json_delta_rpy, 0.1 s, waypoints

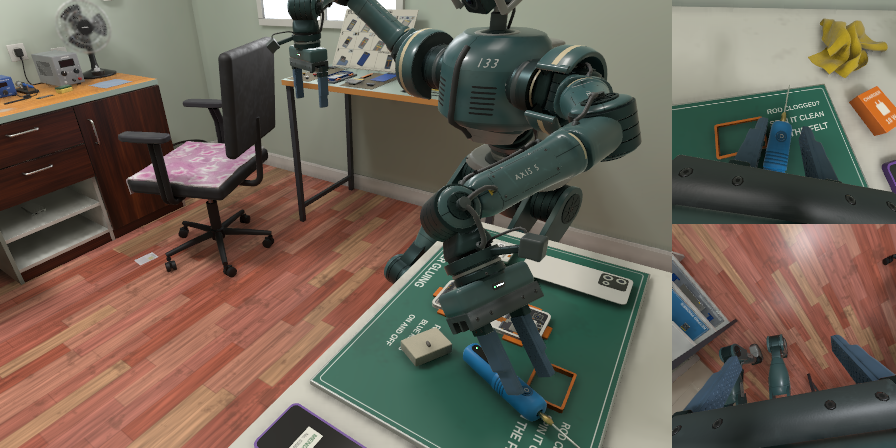R 398 -252 193, 0 0 -100, 0 -100 0, 110. L 592 567 62, 4 71 -71, 100 -6 0, 40. Base. Camera 967 781 492, -45 -75 -49, -84 54 -5

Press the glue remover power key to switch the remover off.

{"right": {"position": {"x": 0.1, "y": 0.0, "z": 0.0}}, "left": {"position": {"x": 0.4, "y": 3.6, "z": -1.4}, "grip": 0.00}, "base": {"forward": 0.3, "left": -0.5, "turn_left": 0.0}}
